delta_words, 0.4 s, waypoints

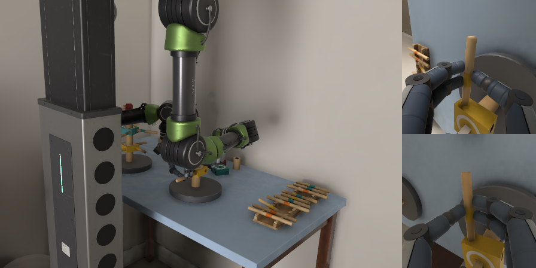R 44 488 1391, -38 86 33, 68 50 -53, 6, tips 0 -12 144, 12 12 145, -12 11 146. L -37 490 1246, 49 77 -42, -59 64 48, 6, tips 0 11 144, 12 -13 147, -12 -13 147. Base. Camera 582, 1 26 97, 100 -4 0

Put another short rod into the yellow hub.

R right 0 tipaway 0 open 11t500494500i500506500m500506500 L right 0 tipaway 0 open 15t500510501i500493500m500492500 B500500500
